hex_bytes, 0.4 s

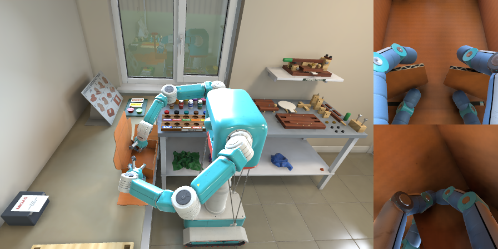R -261 860 919, -29 94 19, -20 -26 94, 1, tips 0 -6 123, 7 0 123, 0 8 121, -7 0 123. L -222 840 727, 0 58 82, 69 -59 42, 58, tips 0 37 123, 34 0 123, 0 -34 123, -37 0 122. Base. Camera 877, 3 58 81, 100 -5 0

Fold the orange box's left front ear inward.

800800800800800800FFF8008008008008008008008008008008008007C47BE83D8008008008B4800800800800800800800800800800800800800800800
